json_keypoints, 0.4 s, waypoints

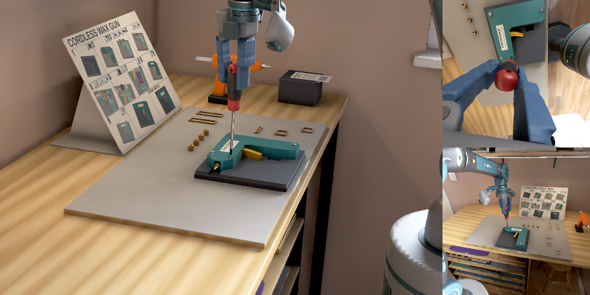R 513 -120 223, -2 -2 -100, -88 48 1, 31. Base. Camera 201 1349 628, 22 -91 -35, -97 -25 5
{"arm": {"points": [514.8, -117.9, 342.8, 534.9, -132.2, 222.7, 490.4, -107.8, 223.0]}, "base": [0.0, 0.0, 0.000]}

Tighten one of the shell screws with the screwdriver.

{"arm": {"points": [515.0, -130.4, 341.7, 524.7, -129.2, 221.6, 506.7, -137.9, 221.8]}, "base": [0.0, 0.1, 0.000]}
